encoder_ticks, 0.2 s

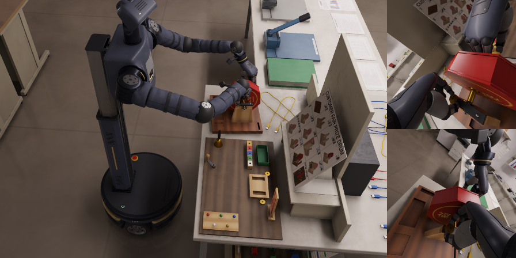R joints 77 9 -92 67 96 -47 -29, 567 103 175, 0 0 -100, 17 99 0, 9, tips 15 28 124, 15 62 125, 6 43 73, -10 40 65, -21 39 59. L joints 38 38 -30 88 54 -69 -8, 617 255 176, 0 0 -100, -87 50 0, 9, tips 16 -29 124, 15 -63 126, 6 -44 72, -10 -40 64, -21 -40 58. Torso joints 758. Base. Camera 425 -1412 1535, -4 69 -73, 100 8 2
2921,2149,1000,2811,3144,1510,1723,9,15,28,124,15,62,125,6,43,73,-10,40,65,-21,39,59,2483,2481,1709,3046,2663,1264,1959,9,16,-29,124,15,-63,126,6,-44,72,-10,-40,64,-21,-40,58,758,0,0,2048

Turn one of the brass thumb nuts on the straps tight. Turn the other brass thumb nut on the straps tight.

2961,2167,930,2888,3022,1584,2008,0,17,44,119,18,47,120,6,43,70,-10,40,62,-20,39,57,2515,2481,1700,2983,2781,1249,1766,0,16,-45,120,18,-46,120,6,-44,69,-10,-40,61,-20,-40,55,757,0,0,2048
